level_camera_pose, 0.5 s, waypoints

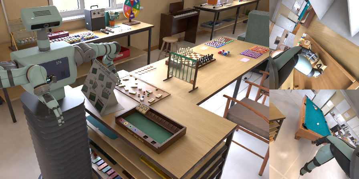R -331 592 781, 0 100 0, 69 0 -73, 81, tips 13 -10 103, 20 89 104, 5 90 105. L -147 932 1754, 13 98 12, -65 0 76, 36, tips 13 -15 104, 20 -63 105, 5 -64 105. Base. Camera 973, 1 50 87, 100 -1 0
R417648445500600500569500427081t500500500i500500500m500500500 L463733689513598512435500576036t500500500i500500500m500500500 B500500500

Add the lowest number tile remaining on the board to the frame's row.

L463737688513598512435500576028t500496500i499501499m500503500
